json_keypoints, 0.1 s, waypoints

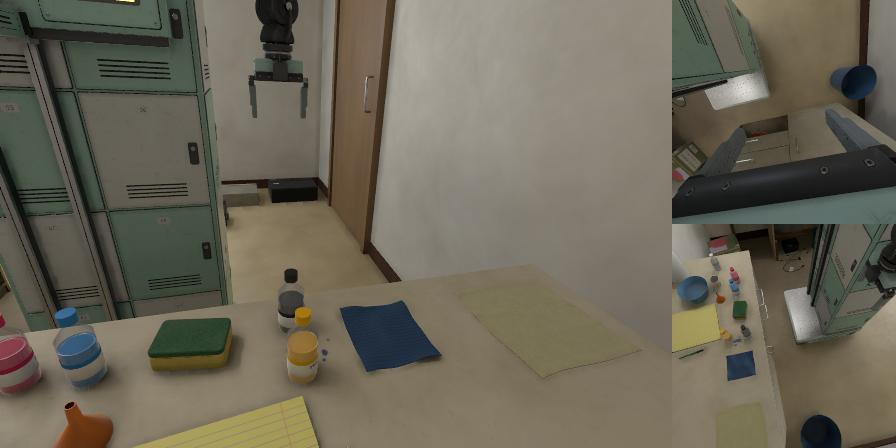R 149 458 1066, 0 0 -100, 0 100 0, 110. Camera 1020 348 1166, -87 27 -42, 28 96 5
{"arm": {"points": [149.3, 458.2, 1185.8, 149.3, 393.1, 1065.9, 149.2, 523.1, 1065.8]}}

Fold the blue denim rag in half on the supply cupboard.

{"arm": {"points": [149.4, 458.1, 1177.9, 149.4, 393.1, 1057.9, 149.4, 523.1, 1057.8]}}
